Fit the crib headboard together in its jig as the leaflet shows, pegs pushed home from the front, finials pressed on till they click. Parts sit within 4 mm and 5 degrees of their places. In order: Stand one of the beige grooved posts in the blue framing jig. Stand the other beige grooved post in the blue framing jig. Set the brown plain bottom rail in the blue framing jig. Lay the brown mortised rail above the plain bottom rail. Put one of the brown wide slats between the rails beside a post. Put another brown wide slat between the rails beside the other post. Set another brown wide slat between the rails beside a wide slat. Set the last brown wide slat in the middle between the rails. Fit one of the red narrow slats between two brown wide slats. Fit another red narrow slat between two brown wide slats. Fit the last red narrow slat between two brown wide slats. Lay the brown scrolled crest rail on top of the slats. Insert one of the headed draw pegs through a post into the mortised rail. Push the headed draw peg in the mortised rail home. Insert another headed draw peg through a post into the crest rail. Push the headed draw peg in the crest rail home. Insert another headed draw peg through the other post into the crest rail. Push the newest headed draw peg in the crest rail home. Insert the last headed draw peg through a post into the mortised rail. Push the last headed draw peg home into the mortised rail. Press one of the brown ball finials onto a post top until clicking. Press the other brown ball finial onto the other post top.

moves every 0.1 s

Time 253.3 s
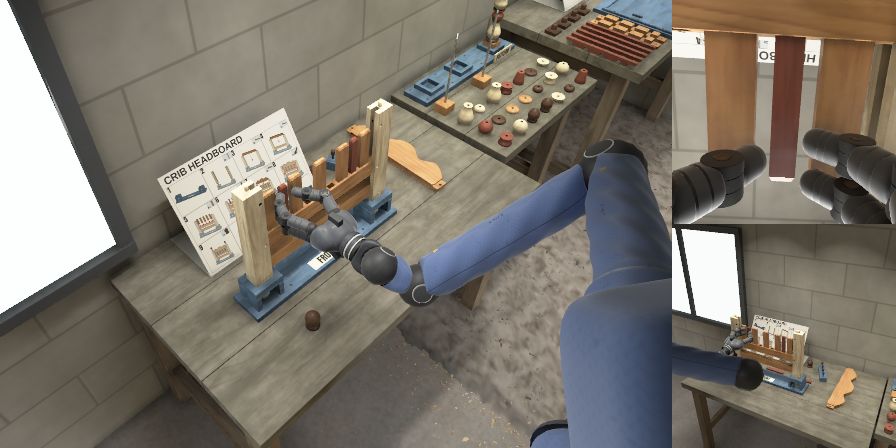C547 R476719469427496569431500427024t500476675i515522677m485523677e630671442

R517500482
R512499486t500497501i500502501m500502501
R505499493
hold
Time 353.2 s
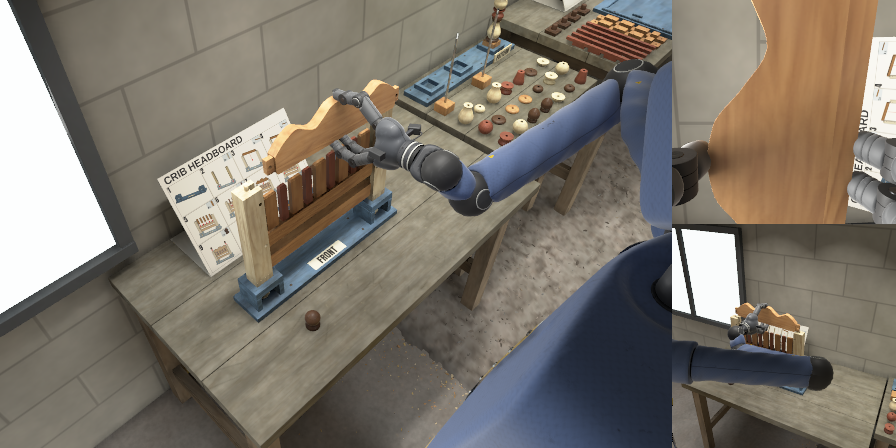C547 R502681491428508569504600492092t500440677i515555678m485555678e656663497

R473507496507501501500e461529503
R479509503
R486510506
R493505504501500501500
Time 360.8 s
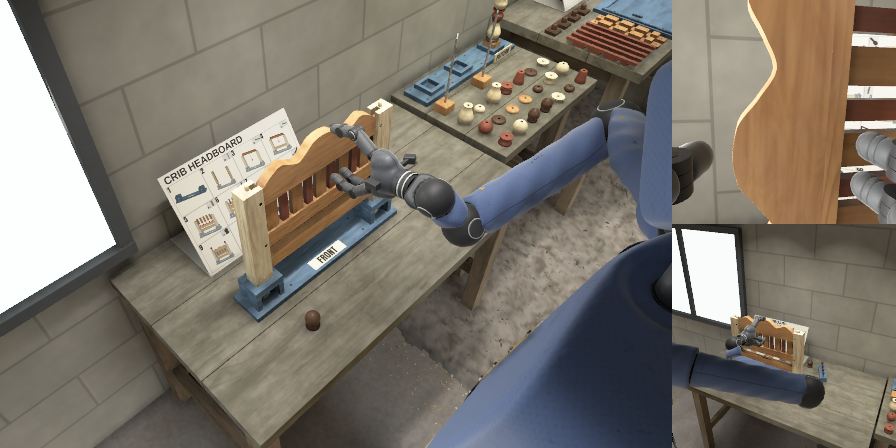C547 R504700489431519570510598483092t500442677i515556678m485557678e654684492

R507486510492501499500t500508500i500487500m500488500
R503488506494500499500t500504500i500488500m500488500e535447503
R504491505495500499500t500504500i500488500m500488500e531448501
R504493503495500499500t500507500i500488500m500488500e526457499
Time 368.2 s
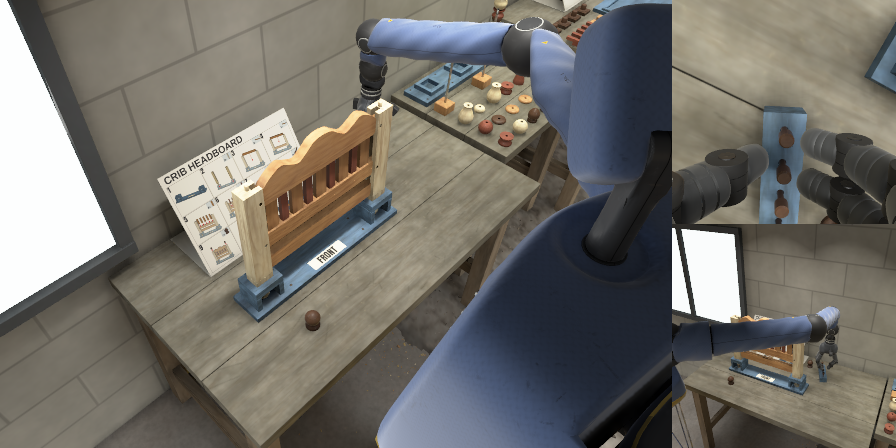C547 R524770580498600494464494407020t500478677i515521678m485520678e604649515

hold
hold
R500498499
R500498500
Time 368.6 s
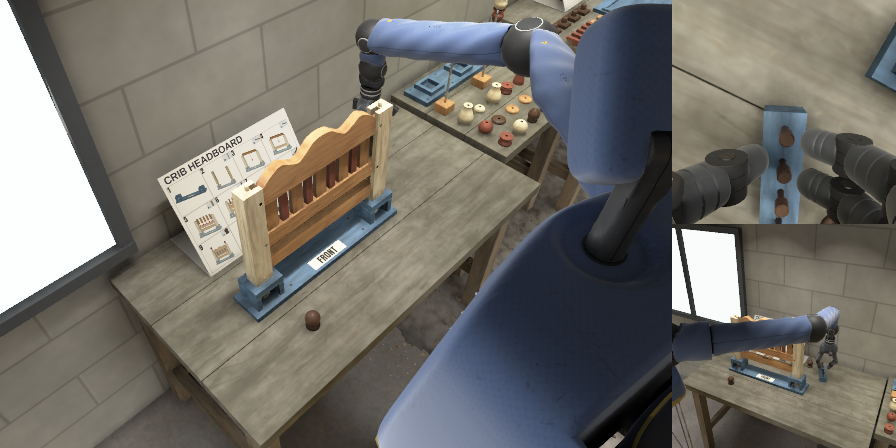C547 R524770580498600494465494407020t500478677i515521678m485520678e603649515

hold
hold
hold
R500508498
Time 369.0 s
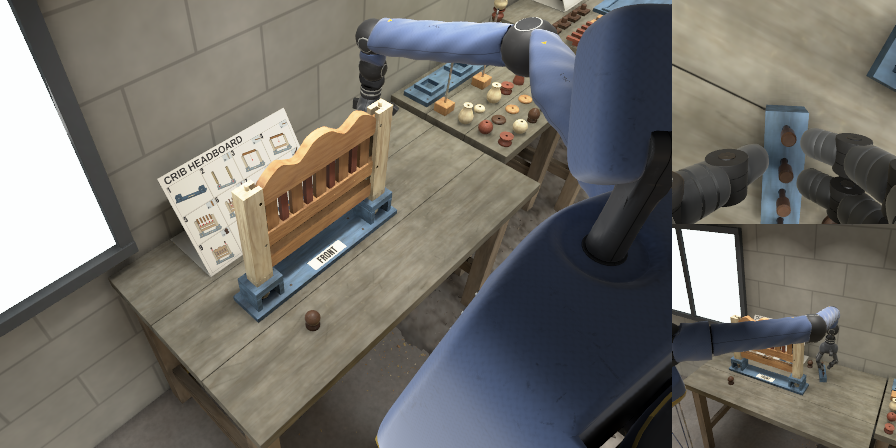C547 R524770581498600494465494407020t500478677i515521678m485520678e603649515

R500517498500500499500
R500522497
R499518498
R501515498
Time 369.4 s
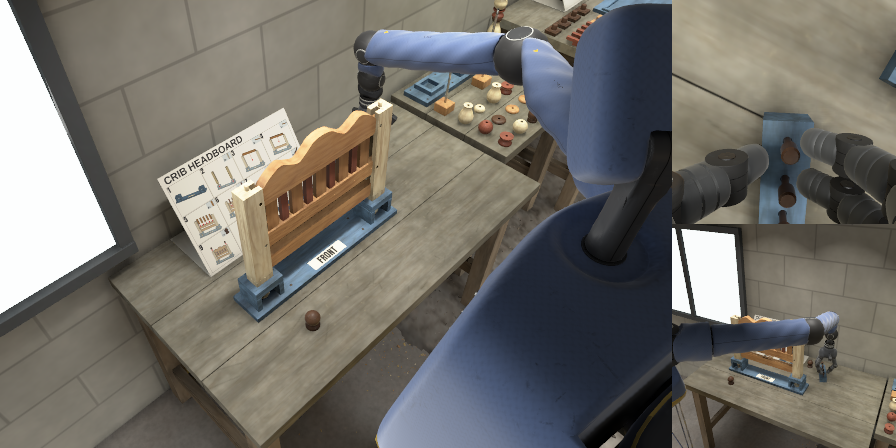C547 R524779580499600494464494407020t500478677i515521678m485520678e600654514

R501510499
R501504499
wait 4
R500498498
hold
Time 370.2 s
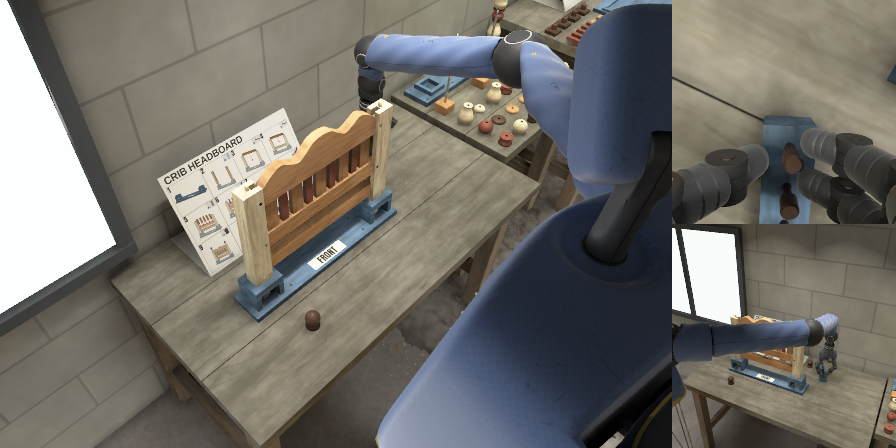C547 R524782580498600494465494407020t500478677i515521678m485520678e600656514

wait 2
Rt500505500i500495500m500496500
hold
Rt500505500i500495500m500496500
Rt500505500i500495500m500496500
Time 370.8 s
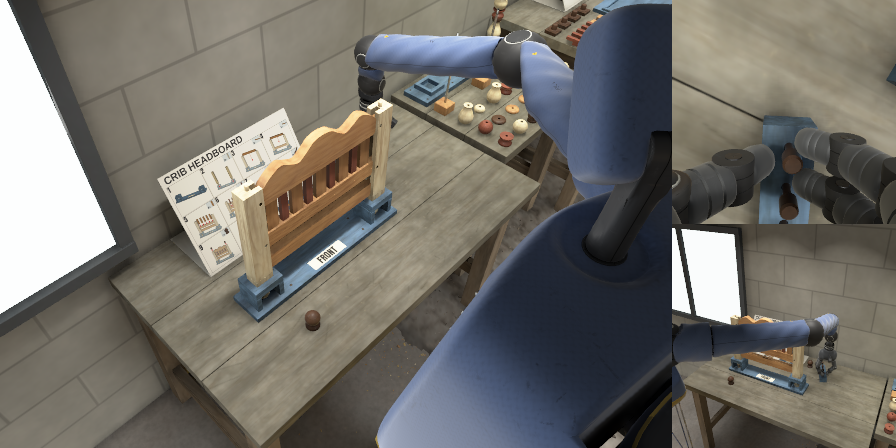C547 R524782580498600494464494407011t500483677i515516678m485517678e600656514

Rt500505500i500495500m500496500
Rt500505500i500495500m500495500
Rt500505500i500495500m500495500
Rt500501500i500495500m500500501
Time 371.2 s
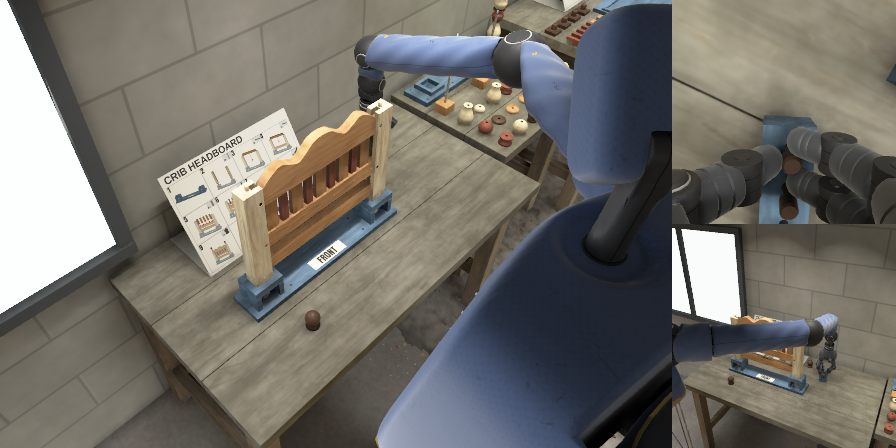C547 R524782580498600494464494407001t500488677i515511678m485512678e600656514

Rt500502499i500499499m500499499
Rt500503498i500499498m500498498
R500494498t500505499i500498499m500496499
R500486498t500504499
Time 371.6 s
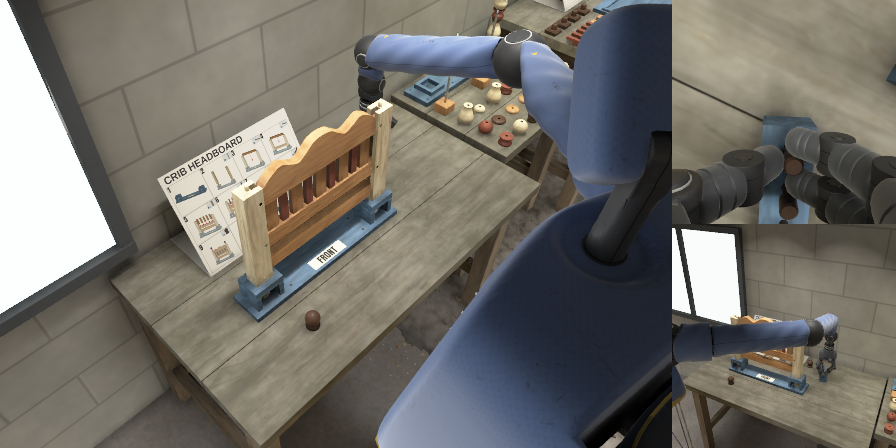C547 R524781580499600494464494407000t500489676i515510678m485512678e600656514

R500479499
R500476499
R500476498m500498499
R500477498e495487502
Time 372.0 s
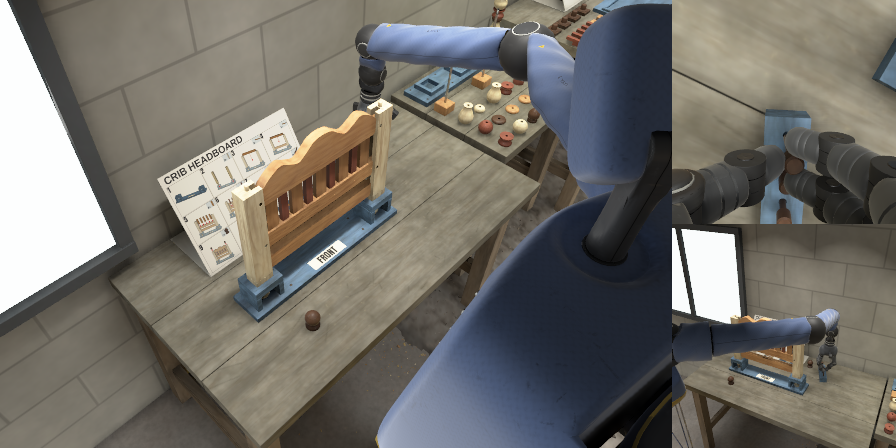C547 R525773580498600495464494407000t500490677i515510678m485511678e603651515

R501477496e500485500
R503475494501502502500e513486502
R509480488502504505500
R515486482503506508500
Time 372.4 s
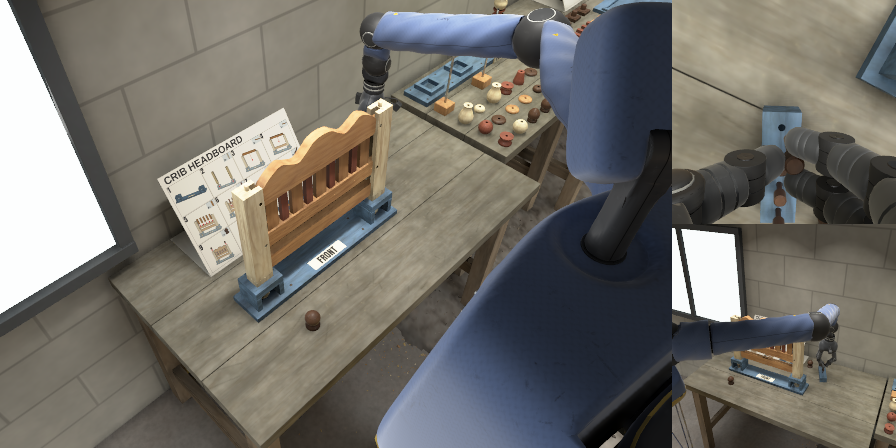C547 R526764578495600496462495408000t500490677i515510678m485511678e612644516

R519491476504507510500
R520492473505509512500
R521492471505509513500
R521492471505510514500
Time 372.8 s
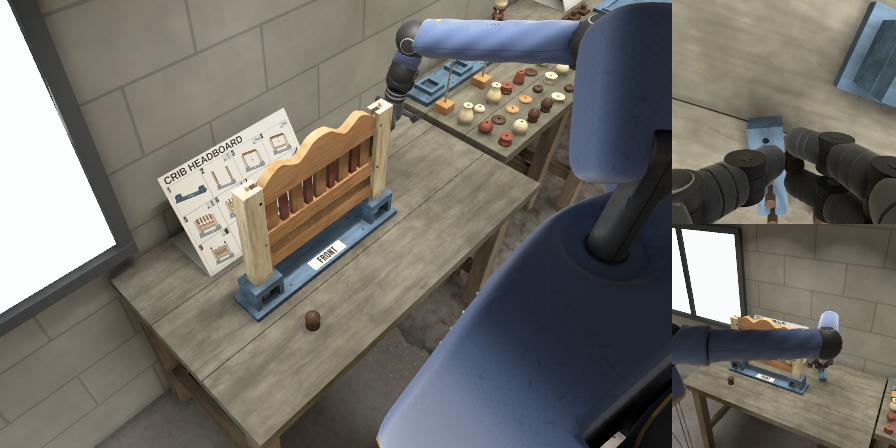C547 R534761568480598505452495412000t500490677i515510678m485511678e642646512

R522492470506510514500
R524492468506511515500
R525491465506511516500e575506466
R526491463507511517500
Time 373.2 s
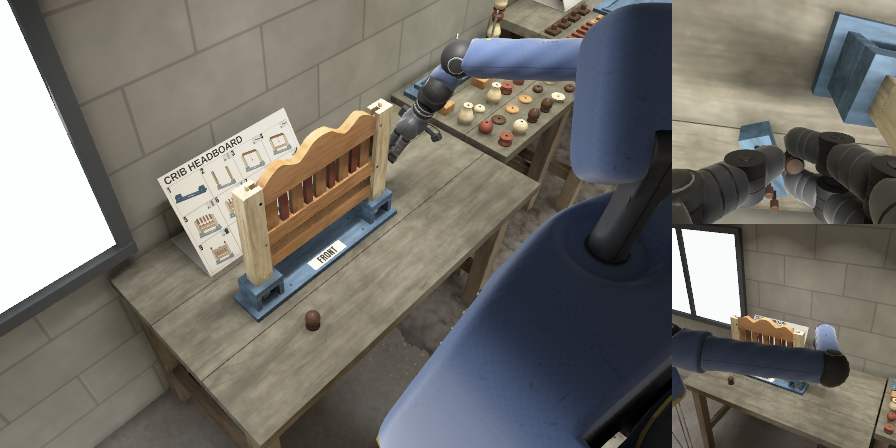C547 R543758556463591517441491420000t500490677i515510678m485511678e673649501

R527490461508512518500
R528491459508513519500
R526490458509514520500
R524489457510515521500
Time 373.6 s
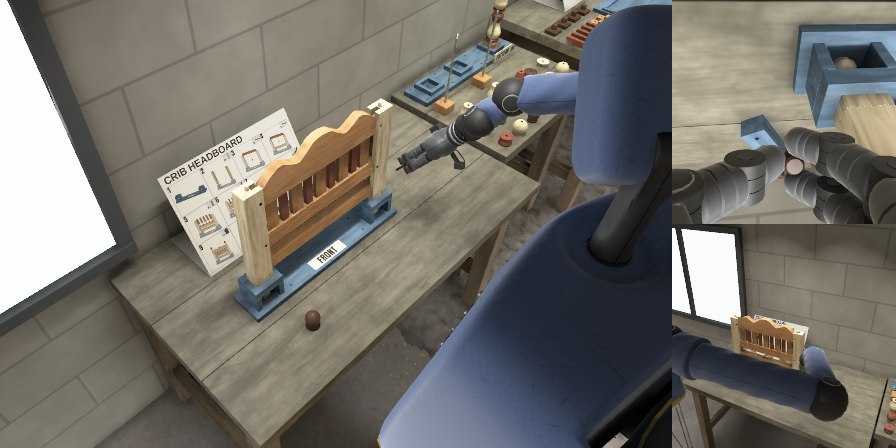C547 R554754541446576536430483431000t500490677i515510678m485511678e701651483

R519488459509514521500
R513488463507511521500
R504488467506509521500
R492489472506508522500
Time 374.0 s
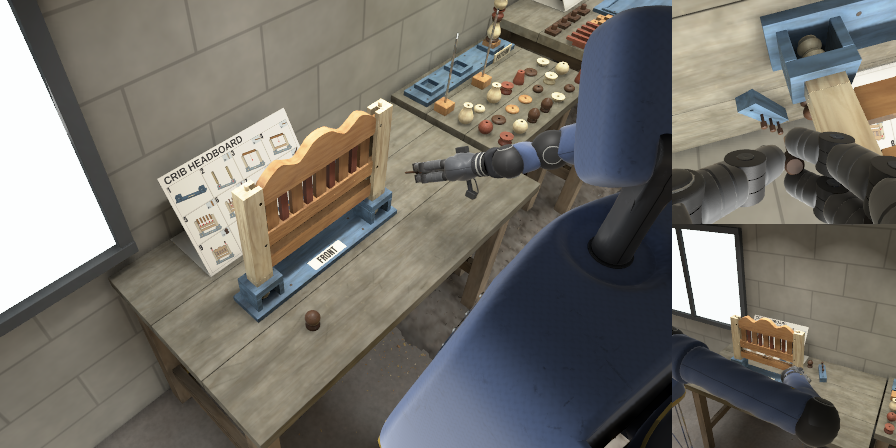C547 R559748526435555553425468441000t500490677i515510678m485511678e715651470

R484490476506508522500
R482494479505506523500e481529514
R484498480505505525500e476536517
R486501481505504526500e471545517
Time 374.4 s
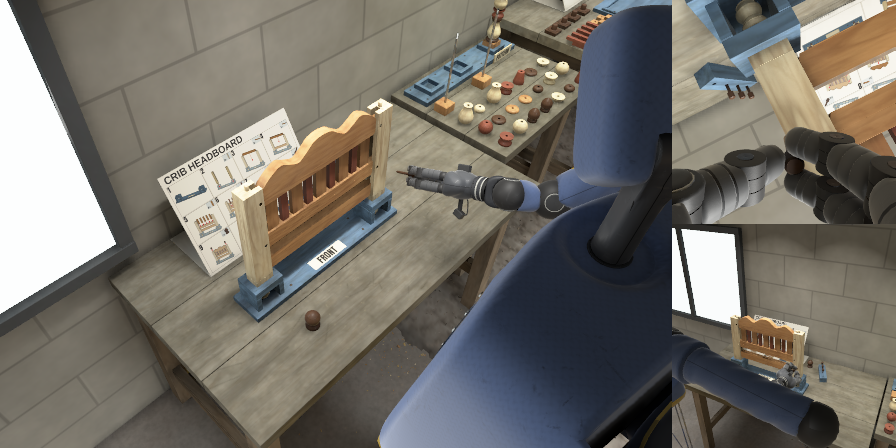C547 R553744517427530561434448446000t500490677i515510678m485511678e709661474

R488505480506504527500e465555517
R489505483506504525500e464556514
R489505487505504520500
R488503495503503513500
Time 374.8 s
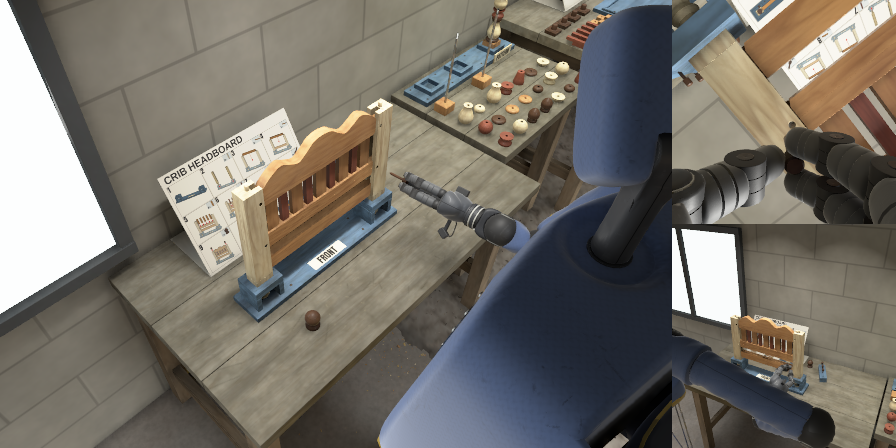C547 R548745511425502566451431446000t500490677i515510678m485511678e697680479

R487502504502502507500
R489500507
R494499503
hold
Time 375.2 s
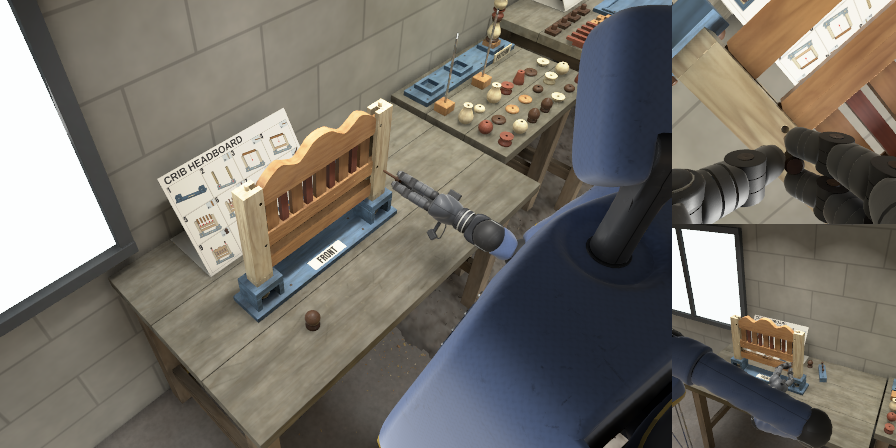C547 R544746513426496567455429446000t500490677i515510678m485511678e692686481

R500499498501500500500
hold
hold
R499499499499500501500
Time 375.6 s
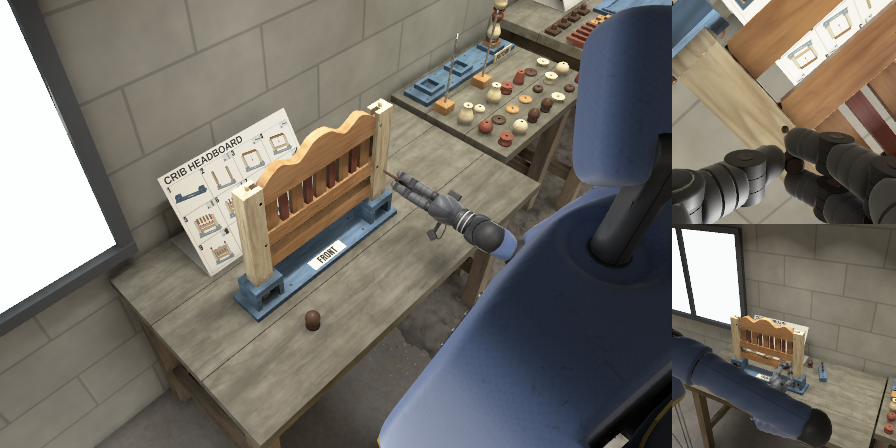C547 R544746513426496567455429445000t500490677i515510678m485511678e691686481

R499499499497500504500
R499499499495500505500
R498499499495500506500
R498498499494500506500
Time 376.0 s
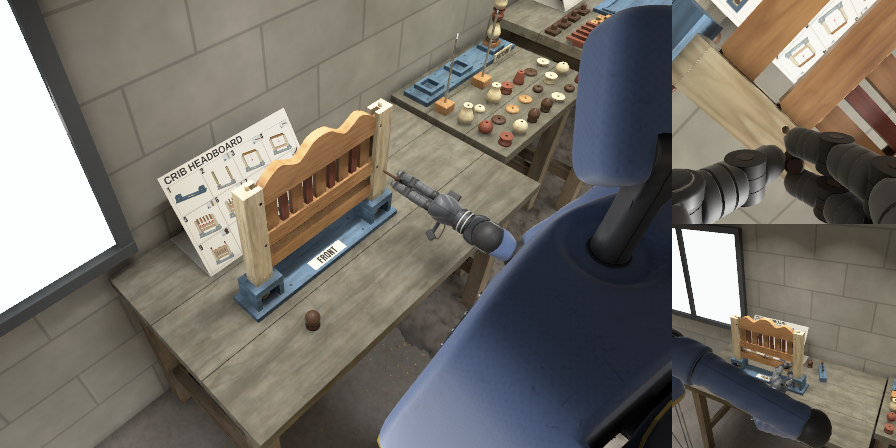C547 R544746513426495567459424450000t500490677i515510678m485511678e691687481

R498499499494500506500
R499499499495500506500
R499499499495500506500
R499499499495500505500
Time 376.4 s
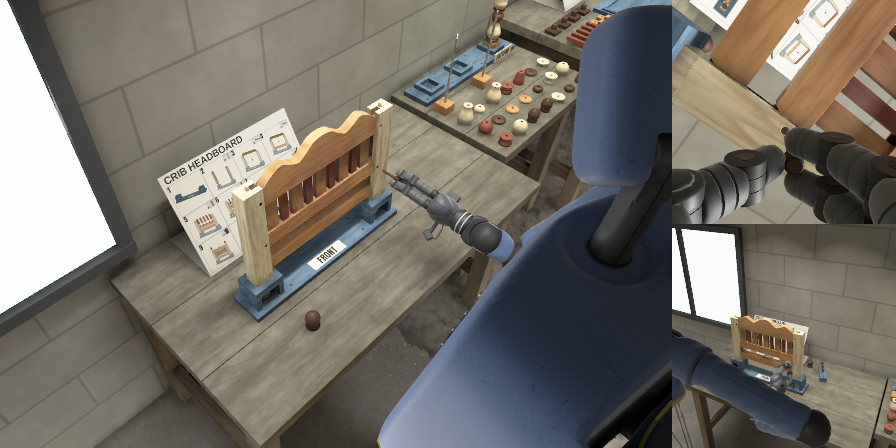C547 R543746513427494568466416456000t500490677i515510678m485511678e690688481

R498499499494500505500
R498499499494500506500
R498498500495500506500e497501502
R499498500495500506500
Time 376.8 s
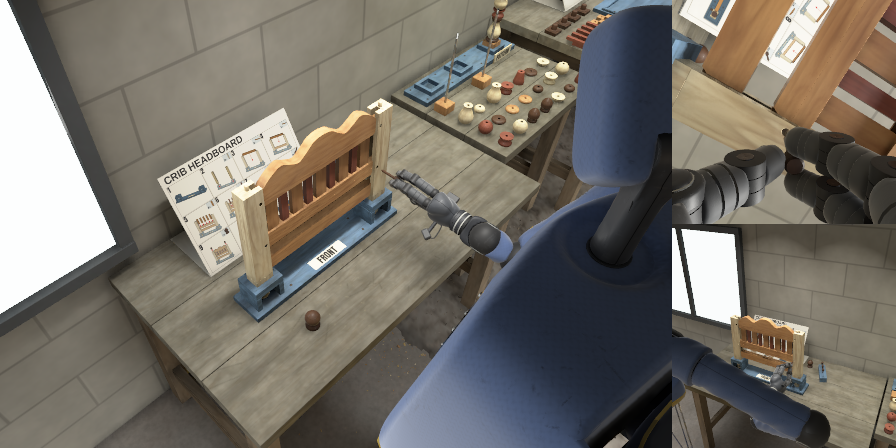C547 R543746513427494568473411464000t500490677i515510678m485511678e690689481

R499498500495500506500
R499499499495501506500
R499499499495501506500
R498499499494500505500
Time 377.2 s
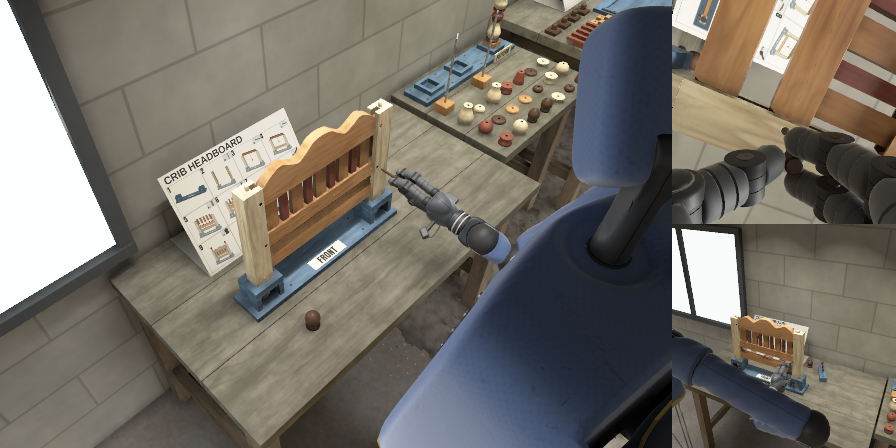C547 R543746514428493569481406471000t500490677i515510678m485511678e689691481

R498499499494500505500
R498498499495500506500
R498499499495500506500
R498499499495500506500
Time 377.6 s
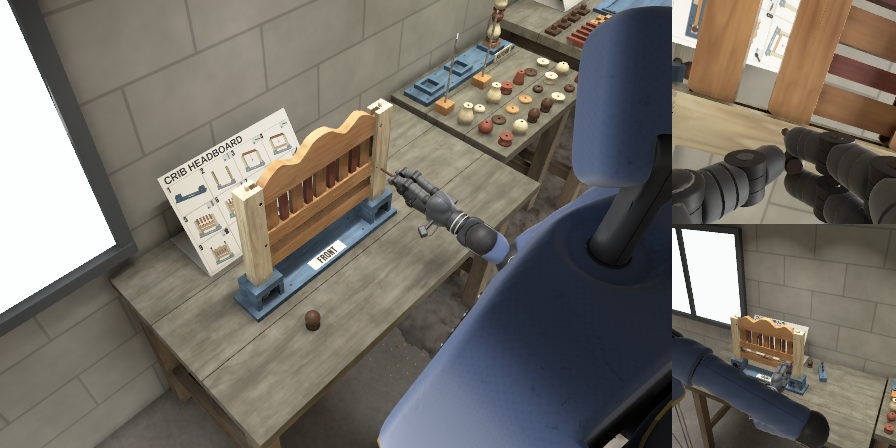C547 R542746514428493570489403479000t500490677i515510678m485511678e688692481

R499499499495500506500
R499499499495500506500e498499502
R499499499494500506500
R498499499494500506500
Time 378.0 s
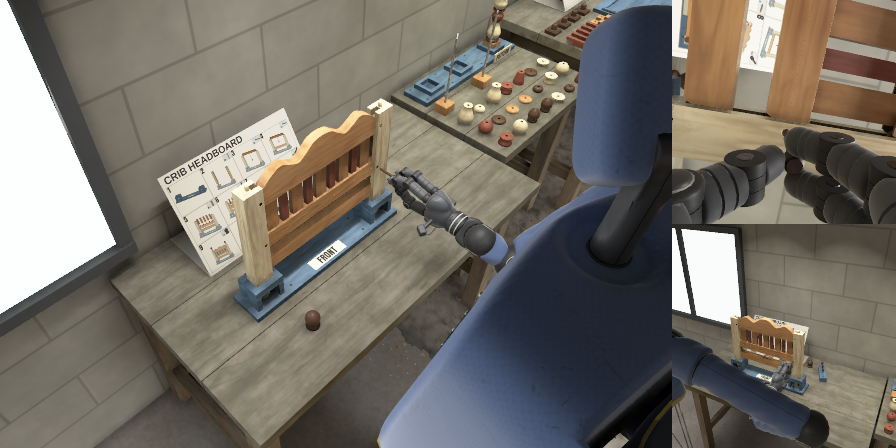C547 R541747514429493570497401487000t500490677i515510678m485511678e687692481

R498498499495500505500
R498498500496500505500
R497498501496500504500
R497499501
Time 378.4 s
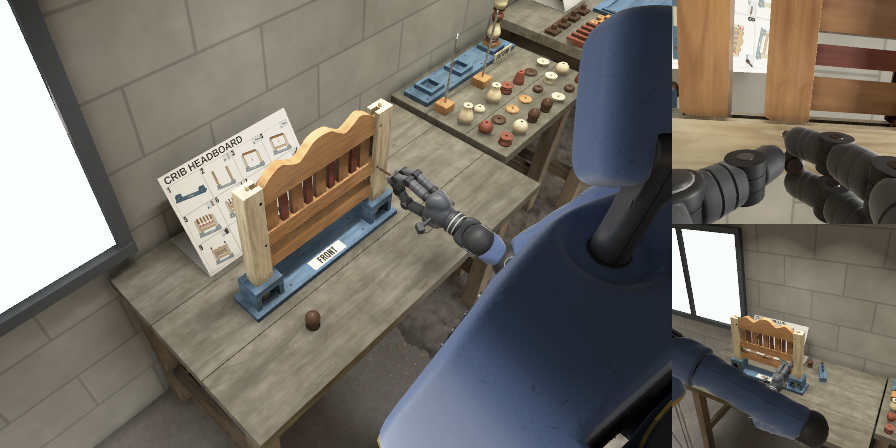C547 R541747515429493570504400494000t500490677i515510678m485511678e686693481

R499499500499500501500
R500499499
hold
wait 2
R499498499501500500500
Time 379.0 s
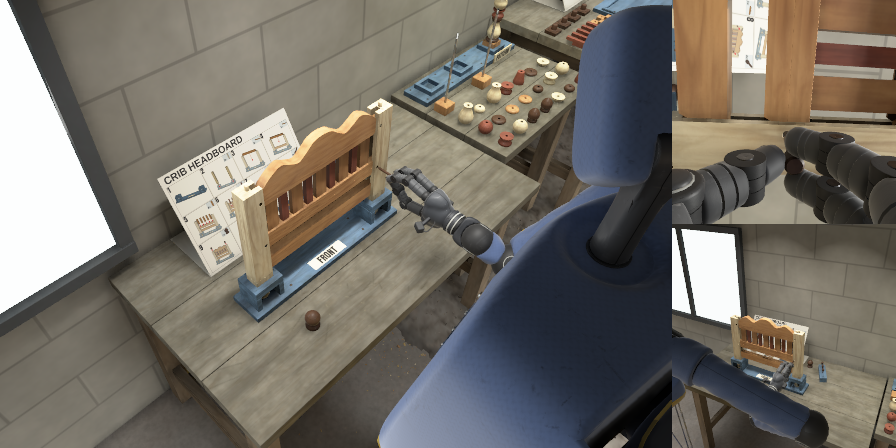C547 R540747515429493571505400496000t500490677i515510678m485511678e686693481

R498498500
R497498501
R497498502
R496499502
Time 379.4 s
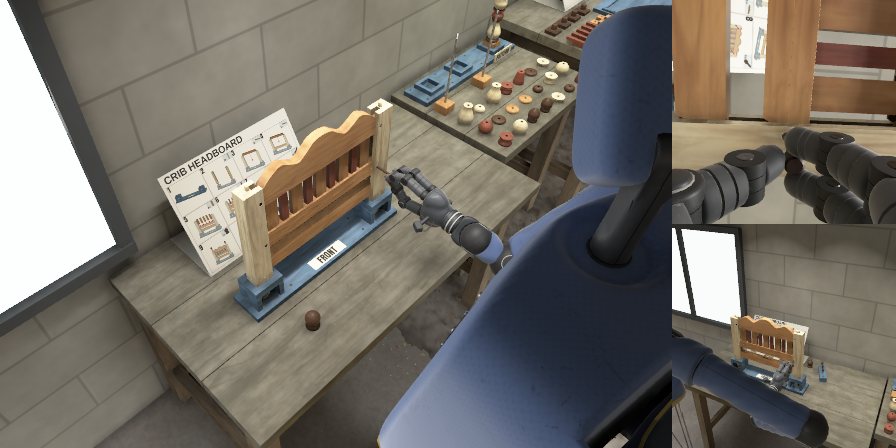C547 R539747516429493571505400495000t500490677i515510678m485511678e686693482

R497499502
R498498500
hold
hold
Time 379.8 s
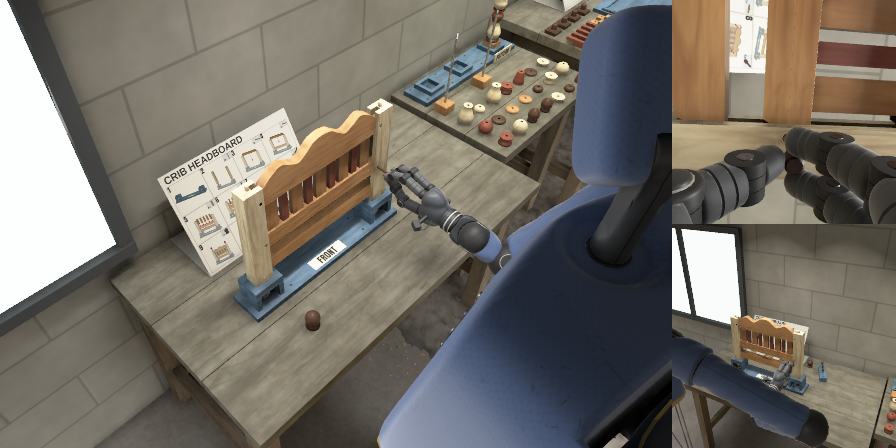C547 R539747517429493571505400495000t500490677i515510678m485511678e685694482

R499499499
R496499502
R493499505
R491499507
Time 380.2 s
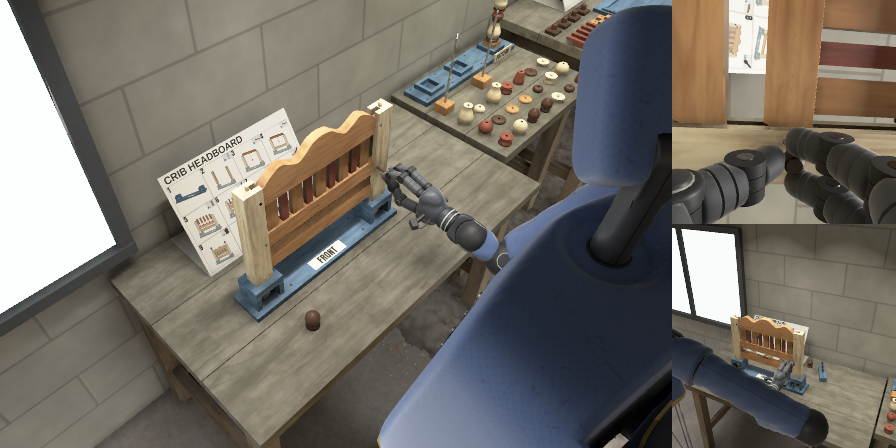C547 R537747518429493570505400495000t500490677i515510678m485511678e684694482

R491499508
R491498508e493499505
R492498507e493499505
R495498504
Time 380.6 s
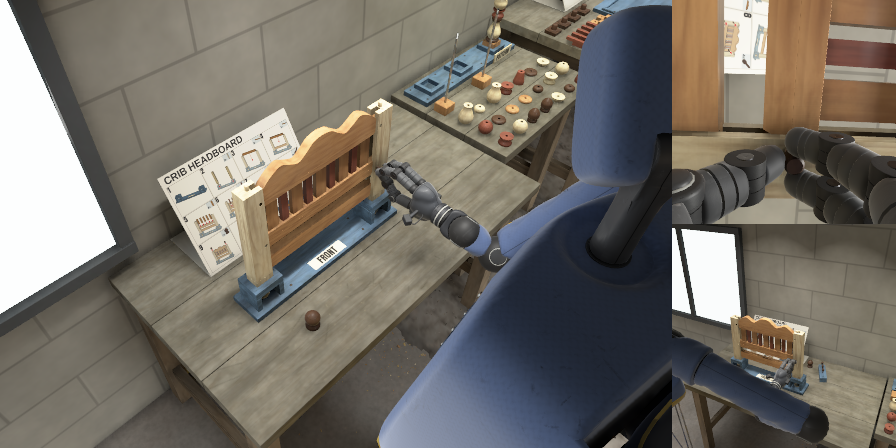C547 R533747522430492571505400495000t500490677i515510678m485511678e681694484

hold
hold
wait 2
Rt500499499i500501499m500501499
Rt500493500i500506500m500505500
